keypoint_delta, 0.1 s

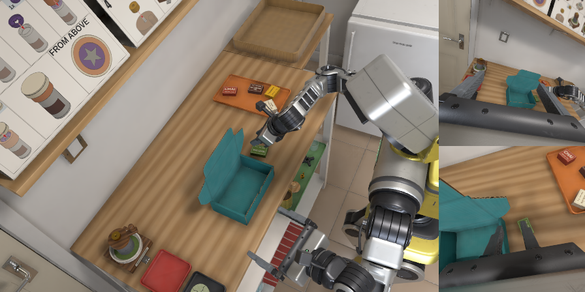R -40 1059 815, -53 79 30, 49 0 87, 36. L -21 810 352, -73 23 64, 63 -16 76, 110. Base. Camera 1203, -13 79 60, 99 16 0

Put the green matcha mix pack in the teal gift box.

R510520515487496479496495511 L500500500 B500500500
